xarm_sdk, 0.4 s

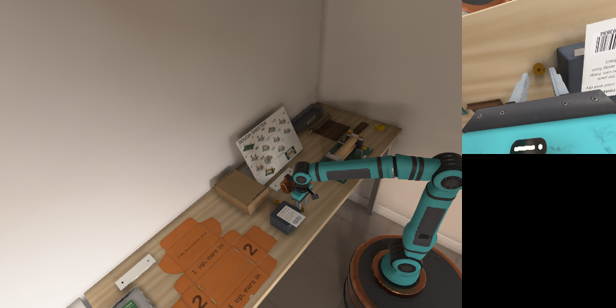R 579 63 52, 0 0 -100, 32 95 0, 41. Base. Camera 349 1047 1269, 39 -66 -64, -90 -41 -13
arm.set_servo_cartesian([579.0, 63.2, 51.9, -179.7, -0.1, 161.4])
arm.set_gripper_position(316)
base.move(0.0, 0.0, 0.0)

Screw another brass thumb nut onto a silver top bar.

arm.set_servo_cartesian([579.3, 63.0, 41.4, -180.0, -0.1, 161.3])
arm.set_gripper_position(320)
